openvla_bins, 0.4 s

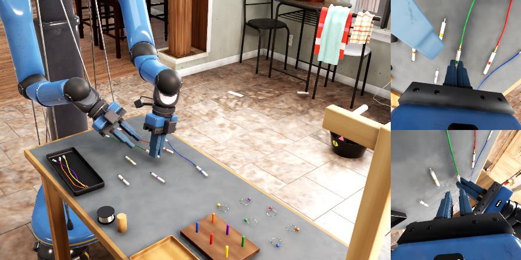R -186 33 1289, 73 67 15, 60 -72 35, 20. L -122 69 1308, -20 94 29, 62 -10 77, 6. Camera 719, 3 -88 -48

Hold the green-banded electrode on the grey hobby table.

135 125 135 129 127 124 53 128 127 128 116 123 136 0
